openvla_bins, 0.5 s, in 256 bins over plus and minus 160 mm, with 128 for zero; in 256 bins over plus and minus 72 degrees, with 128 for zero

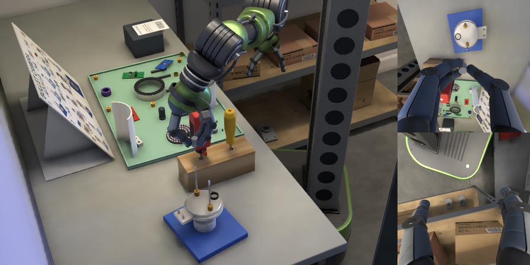R 269 -247 2253, -3 86 51, -95 13 -27, 126, tips 0 -75 146, 12 74 147, -12 74 147. L -11 14 1242, 7 76 65, -94 27 -21, 6, tips 0 13 146, 12 -10 147, -12 -10 147. Base. Camera 1902, -4 -77 -63

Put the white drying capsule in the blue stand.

128 128 128 128 128 128 255 128 128 128 128 128 128 128 128 128 146 180 153 127 122 123 0 128 128 128 128 128 128 128 128 128 128 128 128
